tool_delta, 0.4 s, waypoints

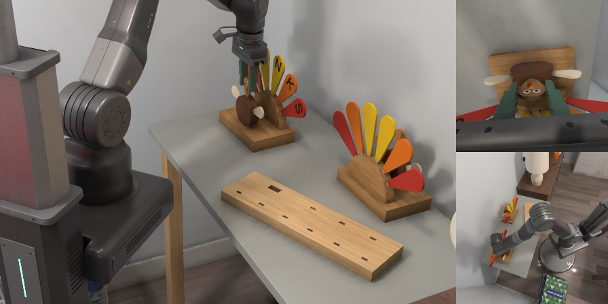R 65 781 1690, -1 100 0, -45 0 89, 38. Base. Camera 934, 1 51 86, 100 -1 0

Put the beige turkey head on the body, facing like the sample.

R500500501500499499518 B499500500
